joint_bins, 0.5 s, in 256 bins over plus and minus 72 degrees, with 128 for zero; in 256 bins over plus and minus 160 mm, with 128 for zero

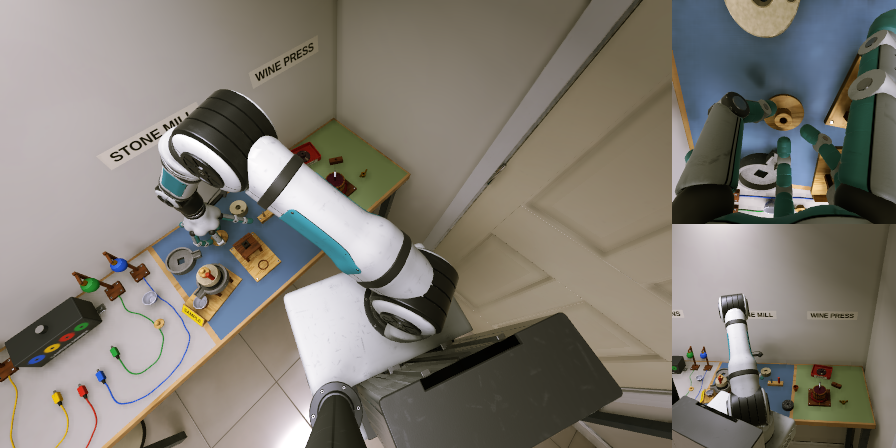R joints -41 51 91 0 38 -121, 501 380 35, 0 0 -100, -95 31 0, 40, tips 0 -27 146, 109 -35 133, 17 23 146, -16 23 146, -109 -35 133. Torso joints 773. Camera 2 166 849, 43 -17 -89, -37 -93 0

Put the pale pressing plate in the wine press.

128 131 127 128 126 128 5 128 135 128 128 128 128 124 122 128 132 123 128 128 128 128 128
